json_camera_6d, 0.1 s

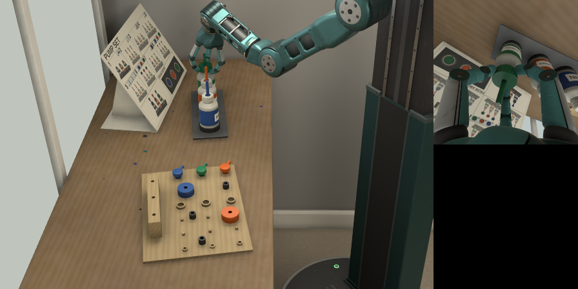R -36 -258 2103, -14 77 62, -9 61 -78, 39, tips 0 -28 151, 23 13 151, -25 14 152. Base. Camera 1094, -5 -83 -56
{"arm": {"position": [-0.036, -0.258, 2.103], "rotation": [0.985, 0.169, 0.017, -0.092, 0.615, -0.783], "gripper": 0.039, "thumb": [0.000, -0.028, 0.151], "index": [0.023, 0.013, 0.151], "middle": [-0.025, 0.014, 0.152]}, "base": [0.000, 0.000, 0.000]}

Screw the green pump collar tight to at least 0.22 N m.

{"arm": {"position": [-0.037, -0.258, 2.103], "rotation": [0.848, 0.410, -0.335, -0.524, 0.555, -0.646], "gripper": 0.026, "thumb": [0.000, -0.026, 0.150], "index": [0.020, 0.011, 0.150], "middle": [-0.022, 0.012, 0.151]}, "base": [0.000, 0.000, 0.000]}
